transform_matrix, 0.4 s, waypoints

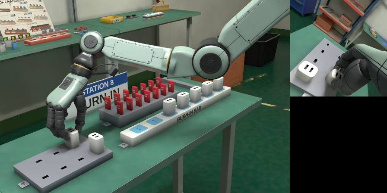R 708 254 70, 0 0 -100, 35 94 0, 25, tips 20 34 148, 31 77 150, 8 77 150, -13 49 77. Camera 119 976 540, 40 -84 -38, -91 -42 -3
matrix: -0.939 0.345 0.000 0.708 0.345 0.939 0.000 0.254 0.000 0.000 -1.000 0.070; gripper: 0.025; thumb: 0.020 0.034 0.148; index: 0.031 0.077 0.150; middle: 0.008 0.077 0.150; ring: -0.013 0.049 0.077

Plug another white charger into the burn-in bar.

matrix: -0.939 0.345 0.000 0.707 0.345 0.939 0.000 0.253 0.000 0.000 -1.000 0.114; gripper: 0.009; thumb: 0.023 0.065 0.137; index: 0.029 0.061 0.145; middle: 0.007 0.061 0.143; ring: -0.013 0.048 0.073
